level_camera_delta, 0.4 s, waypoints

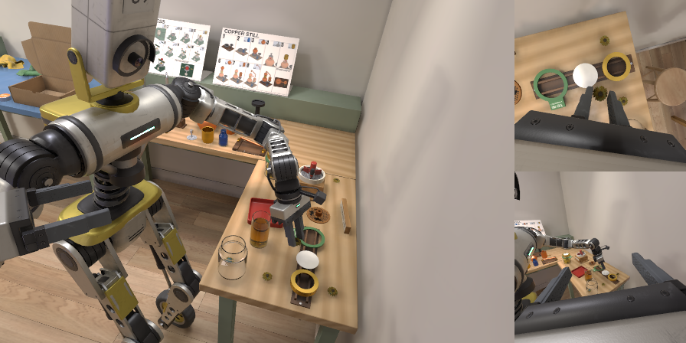R -218 320 356, 81 7 59, 58 -23 -78, 110. L 159 621 598, 26 94 -22, -67 2 -74, 27. Base. Camera 735, 5 57 82, 100 -9 0

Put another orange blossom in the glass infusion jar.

R500500500 L383484488504523505498 B500500500
